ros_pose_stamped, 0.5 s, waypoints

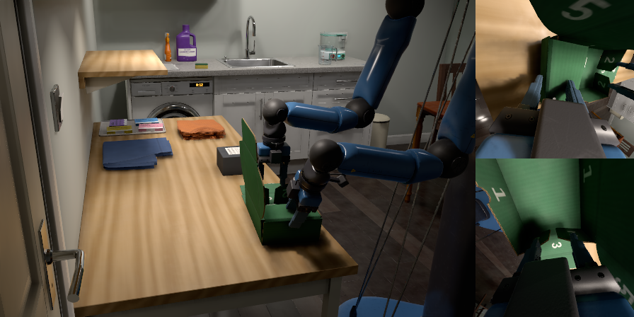R 518 -99 86, 1 0 -100, 100 -4 1, 60. L 519 122 87, 14 -44 -89, -12 -90 43, 48. Base. Camera 880 1118 626, -19 -92 -34, -98 20 1
right_pose: {position: {x: 0.5178, y: -0.0990, z: 0.0856}, orientation: {x: 0.723, y: 0.691, z: 0.004, w: 0.004}}
right_gripper: {position: 0.0596}
left_pose: {position: {x: 0.5185, y: 0.1216, z: 0.0868}, orientation: {x: 0.970, y: -0.041, z: 0.082, w: 0.225}}
left_gripper: {position: 0.0484}
base: {forward: 0.0000, left: 0.0000, turn_left: 0.000}

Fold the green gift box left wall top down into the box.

right_pose: {position: {x: 0.5174, y: -0.1007, z: 0.0767}, orientation: {x: 0.724, y: 0.690, z: 0.001, w: 0.001}}
right_gripper: {position: 0.0603}
left_pose: {position: {x: 0.5183, y: 0.1044, z: 0.0792}, orientation: {x: 0.989, y: -0.035, z: 0.095, w: 0.110}}
left_gripper: {position: 0.0483}
base: {forward: -0.0001, left: 0.0001, turn_left: 0.000}
